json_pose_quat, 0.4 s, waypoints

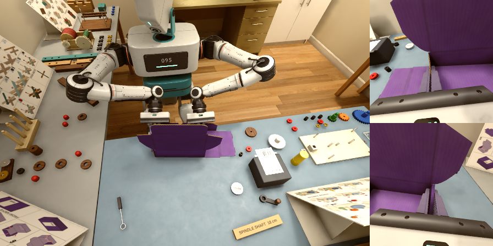R 482 -96 46, 84 -10 -54, -14 -99 -2, 14. L 498 122 25, 84 -3 -54, -3 -100 0, 2. Base. Camera 879 -29 771, -58 10 -81, 15 99 1
{"right": {"position": [0.482, -0.096, 0.046], "rotation": [0.022, 0.874, -0.066, 0.481], "gripper": 0.014}, "left": {"position": [0.498, 0.122, 0.025], "rotation": [0.006, 0.877, -0.015, 0.480], "gripper": 0.002}, "base": [0.000, 0.000, 0.000]}

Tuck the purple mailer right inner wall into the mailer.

{"right": {"position": [0.481, -0.098, 0.044], "rotation": [0.021, 0.877, -0.067, 0.476], "gripper": 0.008}, "left": {"position": [0.496, 0.123, 0.015], "rotation": [0.004, 0.876, -0.017, 0.483], "gripper": 0.000}}
